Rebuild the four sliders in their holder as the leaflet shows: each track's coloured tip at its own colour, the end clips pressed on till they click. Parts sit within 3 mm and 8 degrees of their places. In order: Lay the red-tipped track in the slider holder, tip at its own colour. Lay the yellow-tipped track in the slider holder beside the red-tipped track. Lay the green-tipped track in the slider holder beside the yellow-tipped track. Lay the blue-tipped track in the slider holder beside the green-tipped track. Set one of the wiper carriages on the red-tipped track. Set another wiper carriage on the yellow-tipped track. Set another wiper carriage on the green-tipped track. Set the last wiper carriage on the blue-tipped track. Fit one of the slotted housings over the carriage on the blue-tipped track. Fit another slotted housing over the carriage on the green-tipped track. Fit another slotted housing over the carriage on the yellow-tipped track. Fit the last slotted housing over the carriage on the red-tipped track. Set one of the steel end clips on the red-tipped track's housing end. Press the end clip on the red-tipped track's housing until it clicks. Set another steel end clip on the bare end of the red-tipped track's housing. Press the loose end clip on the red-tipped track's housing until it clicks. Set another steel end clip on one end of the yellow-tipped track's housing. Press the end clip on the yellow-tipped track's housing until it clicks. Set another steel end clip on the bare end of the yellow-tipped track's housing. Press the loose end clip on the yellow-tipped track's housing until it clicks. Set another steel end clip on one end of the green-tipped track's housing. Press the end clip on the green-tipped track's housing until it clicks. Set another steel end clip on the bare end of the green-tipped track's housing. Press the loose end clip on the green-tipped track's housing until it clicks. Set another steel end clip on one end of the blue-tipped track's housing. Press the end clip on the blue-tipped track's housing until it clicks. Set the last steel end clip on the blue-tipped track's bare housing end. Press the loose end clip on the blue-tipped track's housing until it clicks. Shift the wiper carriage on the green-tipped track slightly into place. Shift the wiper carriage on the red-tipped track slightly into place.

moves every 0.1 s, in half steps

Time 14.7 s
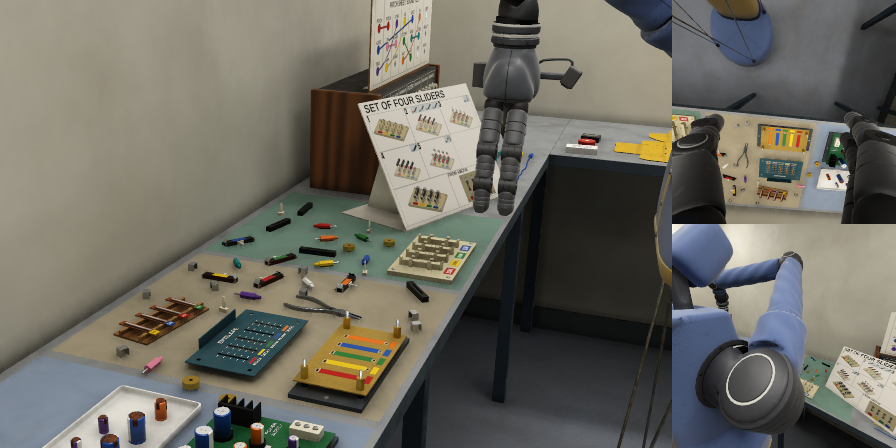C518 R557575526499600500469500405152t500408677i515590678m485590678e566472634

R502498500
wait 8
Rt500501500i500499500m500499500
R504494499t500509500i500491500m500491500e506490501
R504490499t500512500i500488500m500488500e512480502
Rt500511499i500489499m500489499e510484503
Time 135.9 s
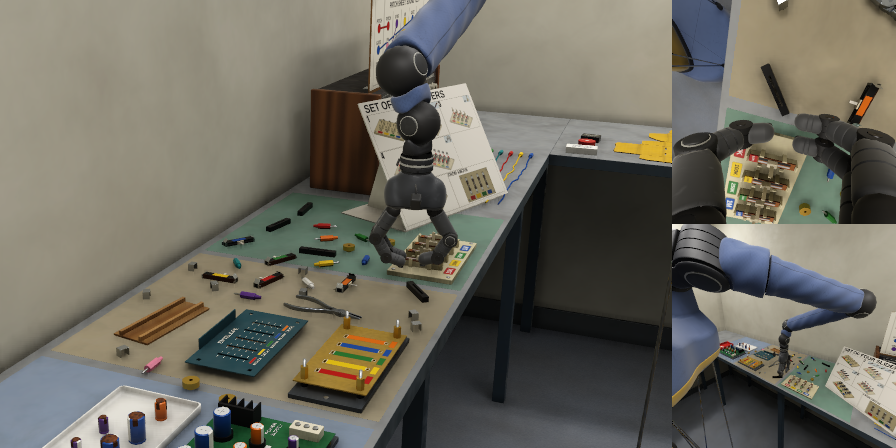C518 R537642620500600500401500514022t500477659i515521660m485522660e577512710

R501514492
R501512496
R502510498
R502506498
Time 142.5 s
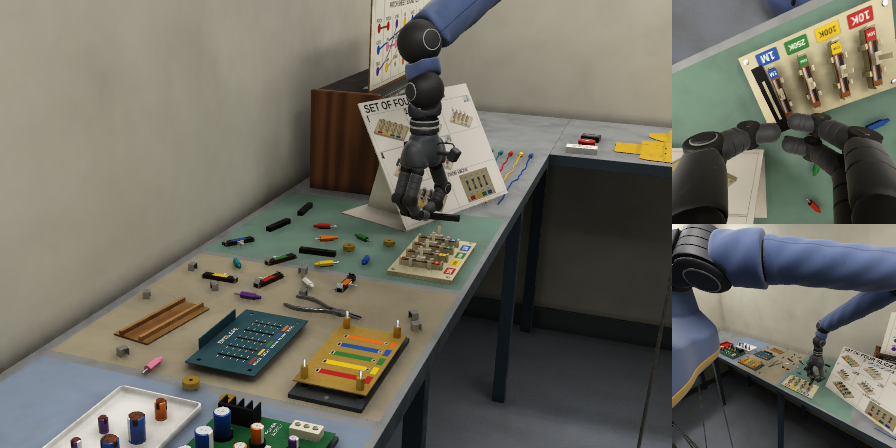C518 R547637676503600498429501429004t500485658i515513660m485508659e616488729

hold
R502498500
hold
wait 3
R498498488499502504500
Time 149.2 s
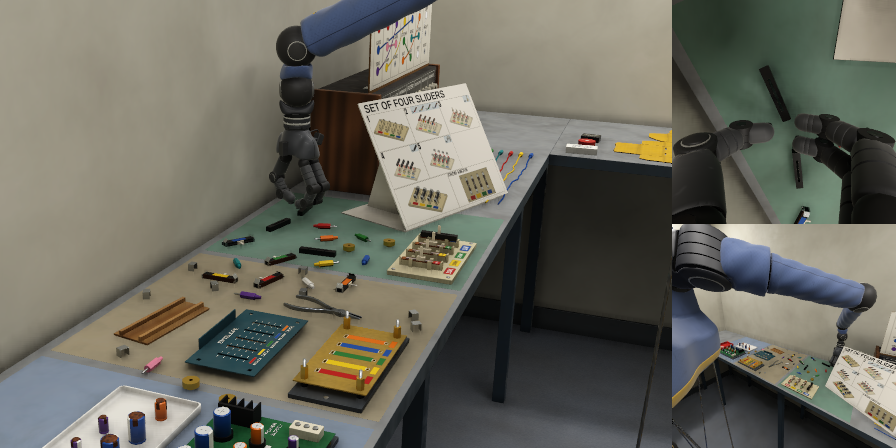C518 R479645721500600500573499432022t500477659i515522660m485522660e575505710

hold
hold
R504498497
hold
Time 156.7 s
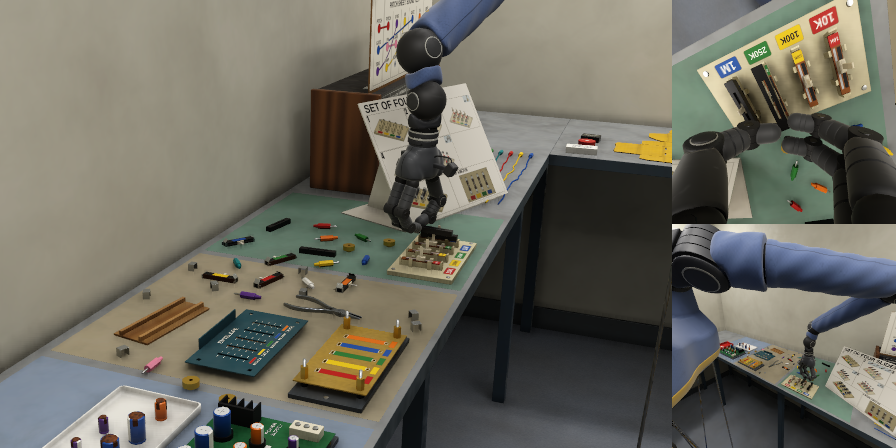C518 R542640664496600502426498432003t500485658i515513660m485509658e609493727

R504512499501500504500
R504510497
R502510498
R502508498
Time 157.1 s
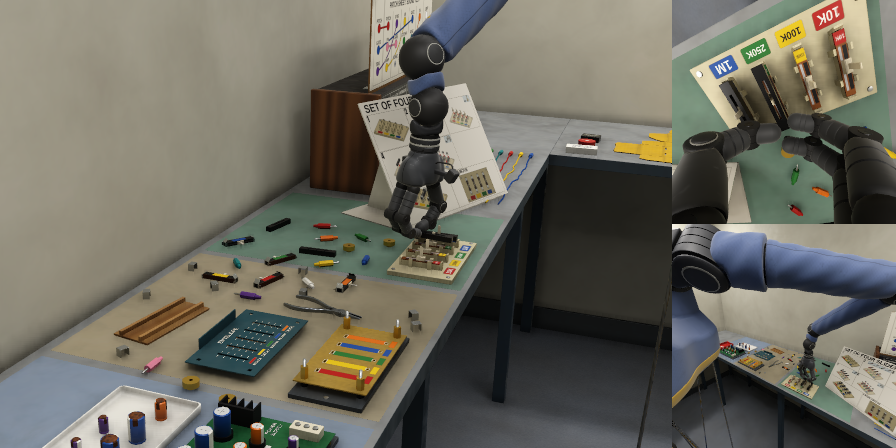C518 R542643664495600502427497432003t500485658i515513660m485509658e609494727

R501508496
R501508496
R502508498
R502504500
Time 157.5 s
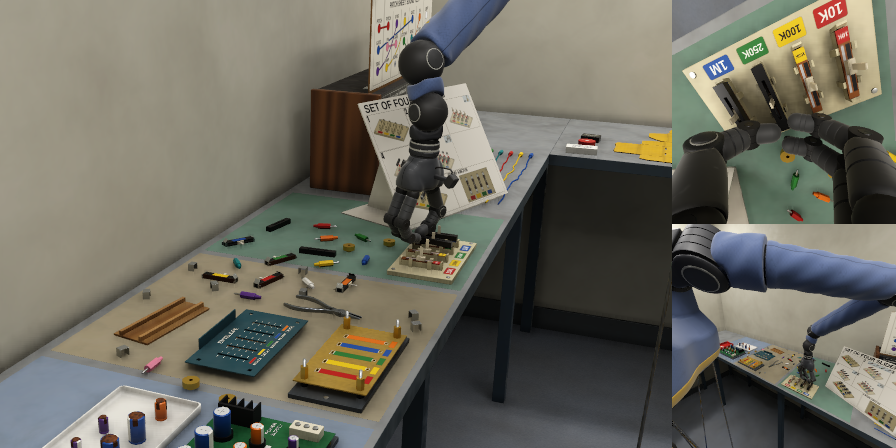C518 R542645664495600502427497432003t500485658i515513660m485509658e608495727

hold
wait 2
Rt500502499i500496498
Rt500501500i500499500
Rt500499500i500501500m500501500
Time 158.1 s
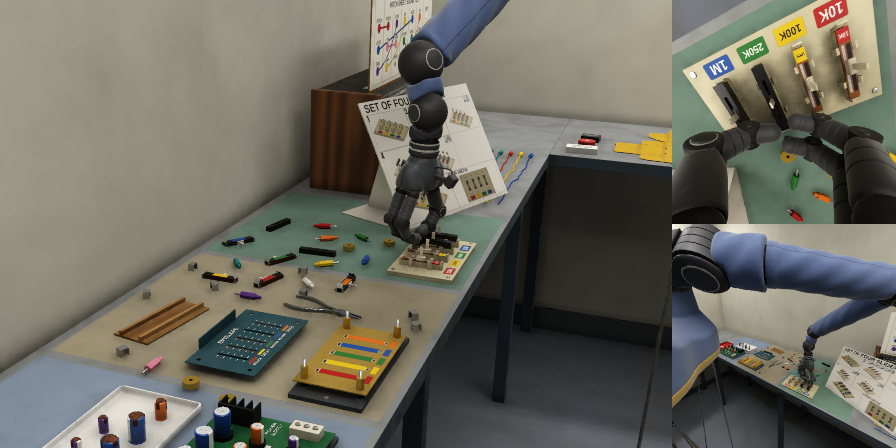C518 R542645664495600502427498432004t500485659i515514661m485509658e607496726

Rt500497500i500503500m500503500
Rt500495500i500504500m500505500
Rt500494500i500505499m500507500
Ri500503500m500507501
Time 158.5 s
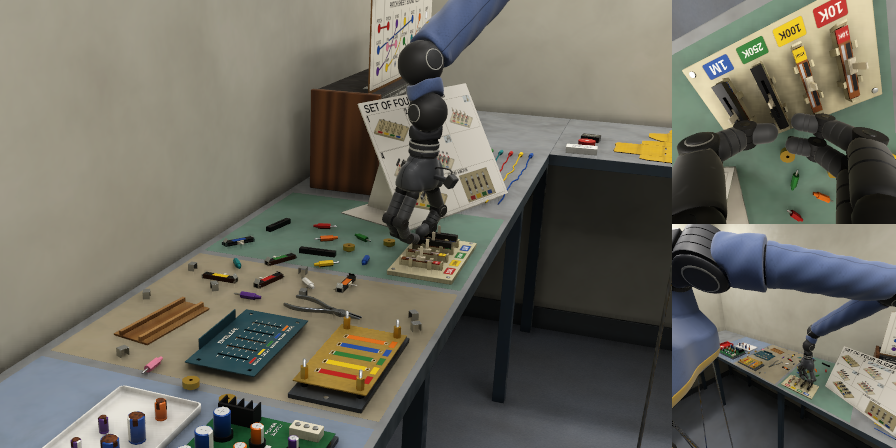C518 R542645664495600502427498432013t500480658i515518660m485514658e607496726

Rt500496501i500501500
Rm500503501
R502498498500496500500
R502498498500490500500
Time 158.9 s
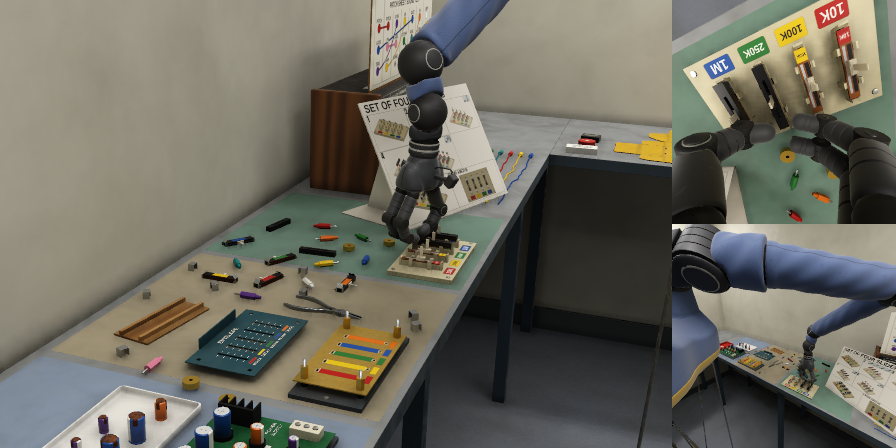C518 R542645664495600502428498431018t500478658i515519660m485518659e607496726

R502496498500484500500
R502494498500484502500
R502494498500486502500t500500501
R502494498500490500500
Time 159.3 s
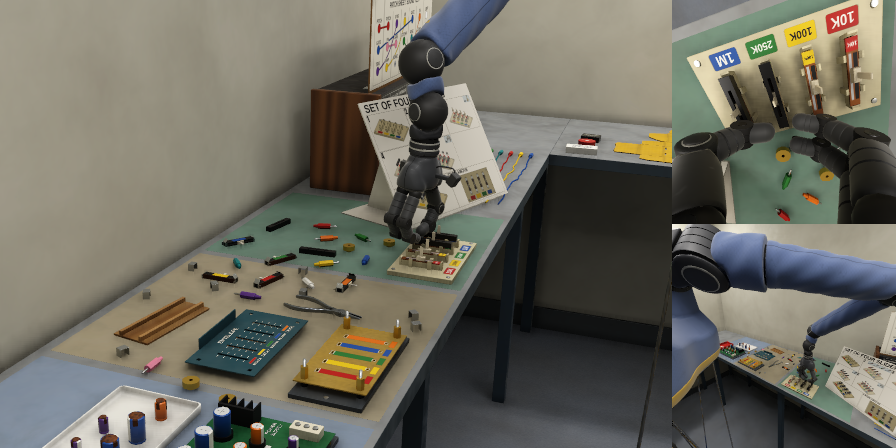C518 R542644664494600502436498423018t500478659i515519660m485518659e608495727

Rt500502500
hold
hold
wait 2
R502482500t500498500i500503500m500504501
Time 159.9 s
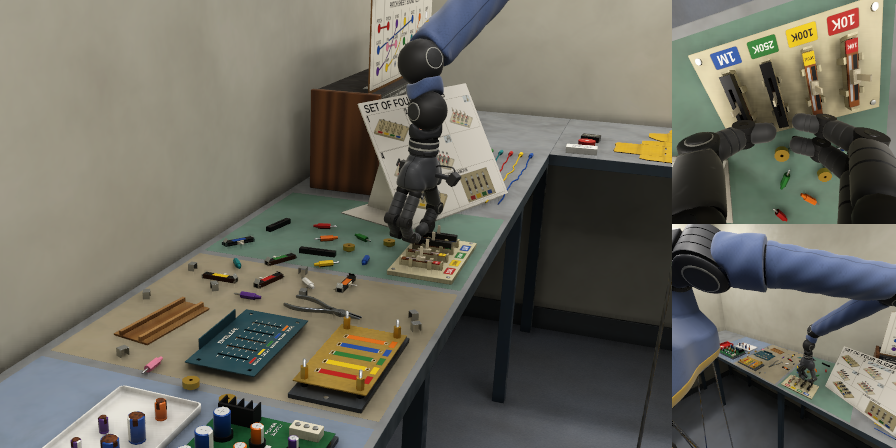C518 R541644664495600502437498423017t500479659i515519660m485518659e608495727

R500464500
R489454508500508500500
R472454518498518500500m500501500
R444466534498534500500
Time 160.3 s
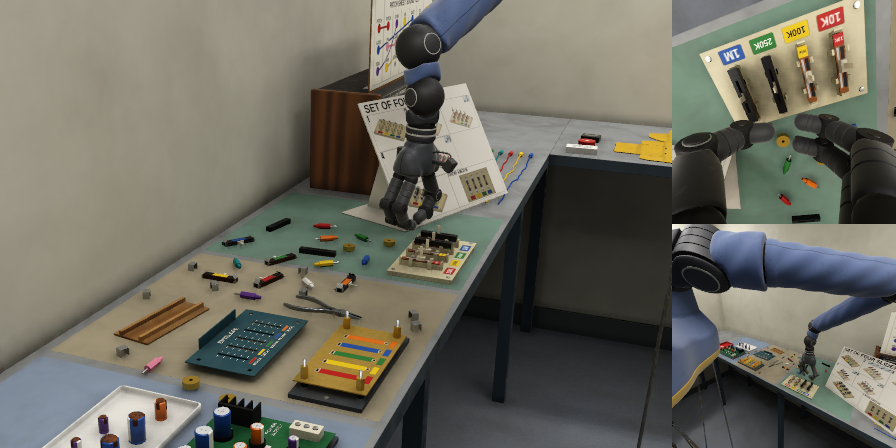C518 R539636666494600501432497427022t500477659i515521660m485522660e610492728

R428484549498550498500
R423496552498558498500e471508492
R426498549498560498500
R428496547498564500500
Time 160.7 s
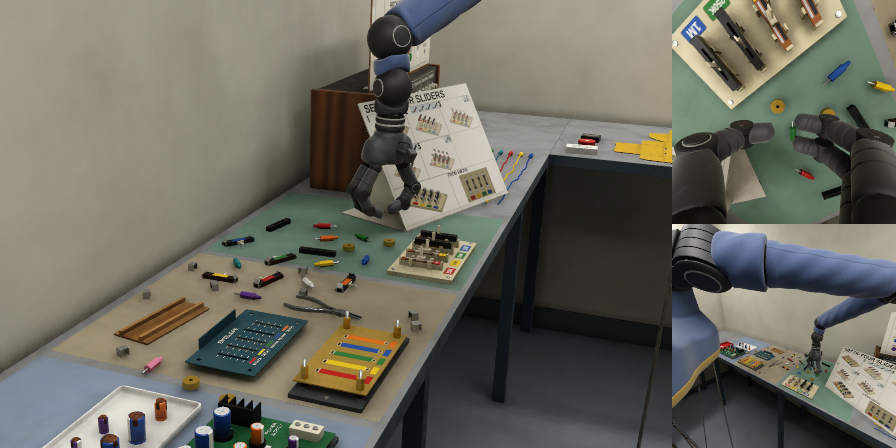C518 R523635676496600501410497457022t500477659i515521660m485522660e605493726

R434498544498564500500
R441500541500562500500
R439500539500560500500
R439498539500560500500
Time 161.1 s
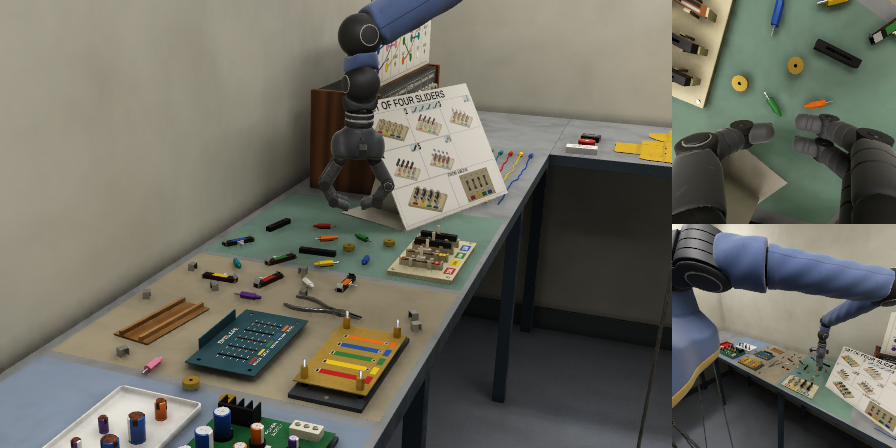C518 R509635685497600500400497502022t500477659i515521660m485522660e599497723

R439498539500560498500
R439498541500560498500
R437498541500560500500e456520478
R436500544500560500500e452520475
